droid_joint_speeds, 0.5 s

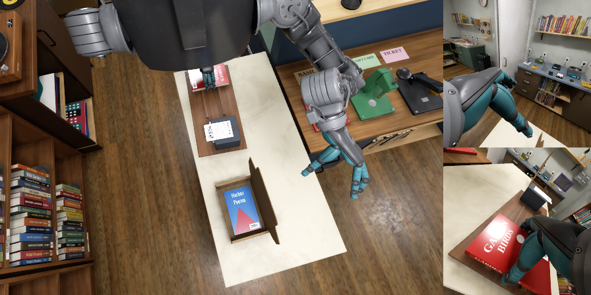R joints -49 13 -81 85 -88 -78 105, -162 51 29, 1 0 -100, 100 5 1, 96, tips 16 -13 121, 21 112 119, 4 112 120, -12 112 119. L joints 27 41 -14 140 18 -105 96, 505 255 470, 54 -34 -77, -61 -79 -8, 96, tips 15 12 123, 21 -106 124, 4 -106 125, -13 -107 122. Torso joints 638. Camera 583 -8 1065, -34 4 -94, 18 98 -2

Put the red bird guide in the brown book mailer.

[-0.02, 0.02, -0.01, 0.06, -0.01, -0.02, -0.04, 0.01, 0.000, 0.000, 0.000, 0.000, 0.000, 0.000, 0.000, 0.000, 0.000, 0.000, 0.000, 0.000, 0.00, 0.00, 0.00, 0.00, 0.00, 0.00, 0.00, 0.00, 0.000, 0.000, 0.000, 0.000, 0.000, 0.000, 0.000, 0.000, 0.000, 0.000, 0.000, 0.000, 0.000]
